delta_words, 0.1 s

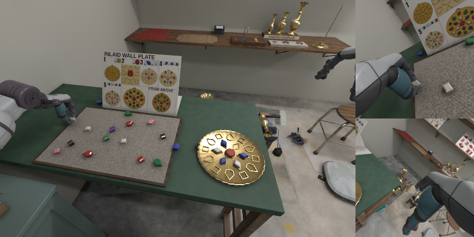R 552 294 501, 0 100 0, -11 0 99, 119, tips 21 -13 152, 30 130 154, 6 130 155. L -511 523 583, -1 100 4, 6 4 -100, 5, tips 21 -40 153, 24 -76 154, 9 -54 84. Base. Camera 1434, 0 67 74, 100 0 0

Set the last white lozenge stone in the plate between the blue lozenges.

R right 0t500500500 L right 10 up 5 near 2 cw 1 close 5t501489497i502511497m500500497 B500500500
